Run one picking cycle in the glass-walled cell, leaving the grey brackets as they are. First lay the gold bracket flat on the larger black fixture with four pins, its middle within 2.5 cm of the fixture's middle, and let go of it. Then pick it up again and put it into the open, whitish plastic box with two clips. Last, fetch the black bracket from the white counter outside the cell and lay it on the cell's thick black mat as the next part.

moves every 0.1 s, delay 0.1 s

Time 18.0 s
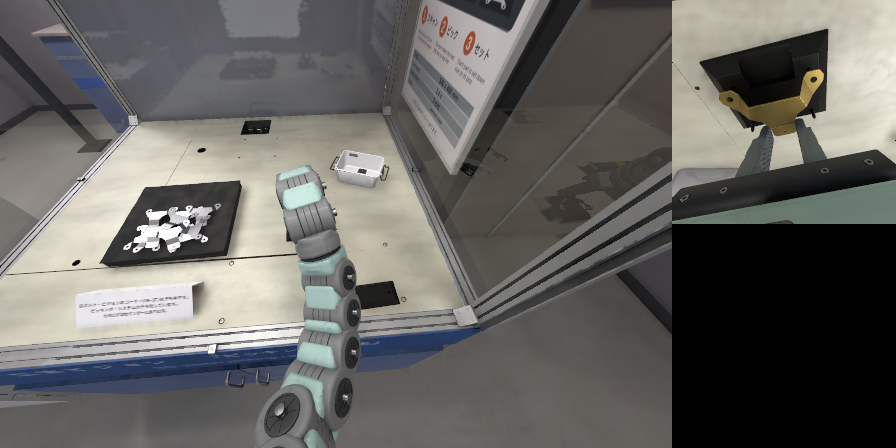C552 R478649378494587549401500487033e501612298

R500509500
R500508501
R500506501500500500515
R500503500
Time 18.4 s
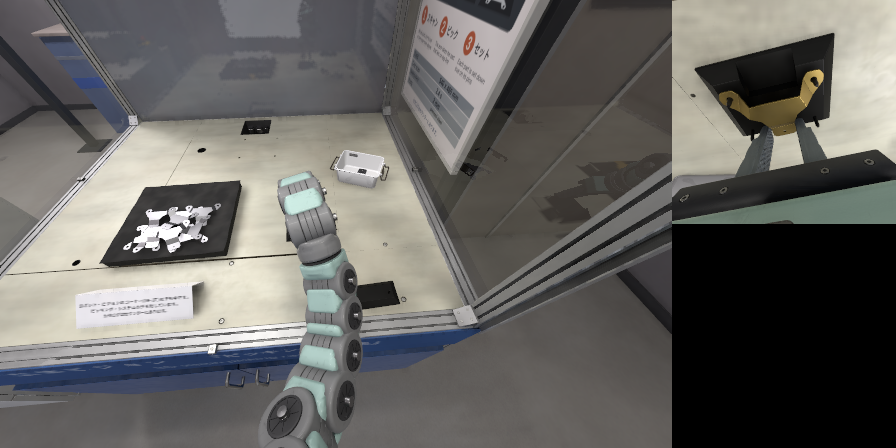C552 R478653379494587550401500487033e501614297

hold
hold
hold
hold
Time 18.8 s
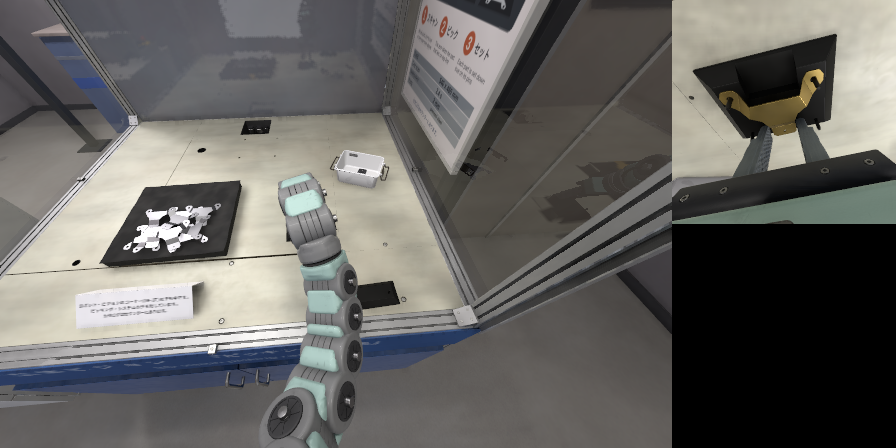C552 R478653378494587550401500487045e502615297

R500499500
R500494500
R500487499
R500481498501500500500
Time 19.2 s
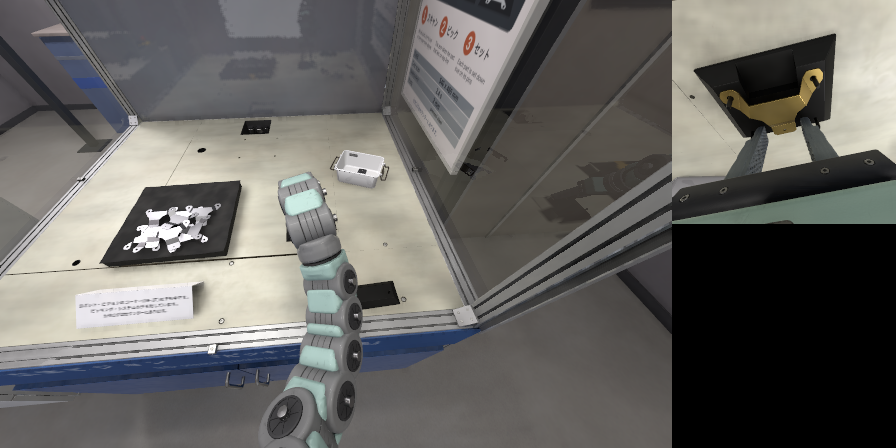C552 R478651378494587549401500487048e501613298

R500478497
R500480496
R500485496500500500500
R500492497
